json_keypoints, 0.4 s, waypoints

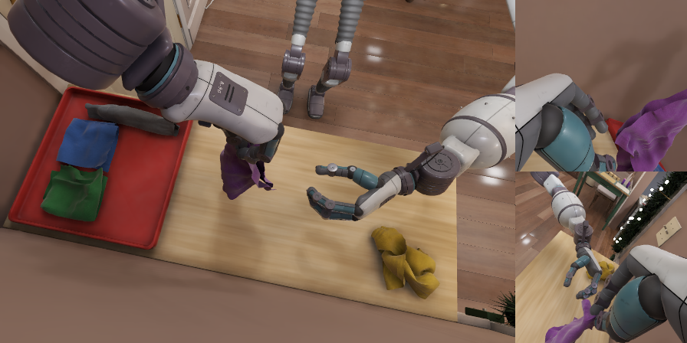R 812 -206 362, 0 0 -100, 12 99 0, 0, tips 18 52 152, 30 63 154, 4 57 153. L 798 -44 154, -25 -95 -19, -97 26 0, 35, tips 22 -31 154, 30 -85 155, 6 -86 155. Base. Camera 980 -177 765, -29 -1 -96, -14 99 3
{"right": {"points": [811.9, -206.7, 481.8, 810.5, -216.4, 361.8, 812.8, -196.5, 361.8], "thumb": [17.5, 52.0, 151.9], "index": [30.1, 63.4, 154.0], "middle": [4.1, 57.4, 153.3]}, "left": {"points": [828.4, 69.7, 177.4, 771.6, -37.0, 154.2, 824.3, -51.0, 153.9], "thumb": [21.8, -30.7, 153.6], "index": [29.8, -85.4, 154.8], "middle": [5.5, -85.8, 154.7]}, "base": [0.0, 0.0, 0.000]}

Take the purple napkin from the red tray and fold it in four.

{"right": {"points": [812.7, -204.8, 489.5, 811.8, -214.7, 369.5, 811.3, -194.7, 369.5], "thumb": [25.9, 82.9, 137.3], "index": [28.6, 41.8, 143.3], "middle": [6.6, 49.0, 148.6]}, "left": {"points": [840.6, 47.5, 160.2, 781.6, -59.6, 147.0, 833.9, -74.6, 147.0], "thumb": [21.6, -31.3, 153.6], "index": [29.8, -85.3, 154.8], "middle": [5.5, -85.7, 154.8]}}
